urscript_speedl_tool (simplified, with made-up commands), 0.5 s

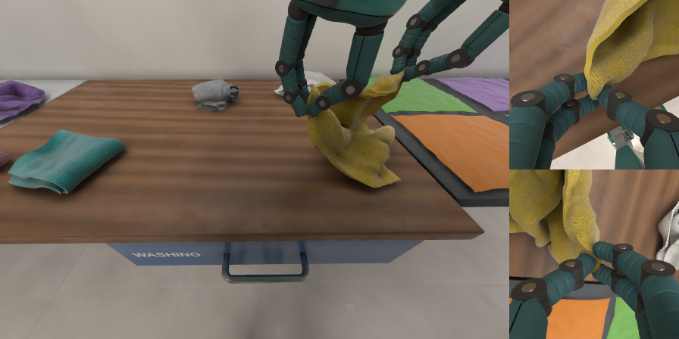R 233 81 298, -26 92 30, -28 -37 89, 0, tips 0 -7 147, 12 7 148, -12 5 147. L 68 100 221, -1 98 22, 79 15 -60, 0, tips 0 9 146, 12 -7 148, -12 -3 147. Base. Head 0 45. Camera 1034, 0 71 71, 100 0 0

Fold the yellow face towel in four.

right: speedl(in_tool([0.059, 0.044, -0.048, -0.15, -0.25, -0.12]), a=5)
right: rq_move(255)
right: set_thumb([0.000, 0.000, 0.000])
right: set_index([0.000, 0.000, 0.000])
right: set_middle([0.000, 0.000, 0.000])
left: speedl(in_tool([0.004, -0.108, -0.072, 0.18, 0.20, 0.27]), a=5)
left: rq_move(255)
left: set_thumb([0.000, 0.000, 0.000])
left: set_index([0.000, 0.000, 0.000])
left: set_middle([0.000, 0.000, 0.000])
set_base([0.000, 0.000, 0.000])
set_head([0.00, 0.00])
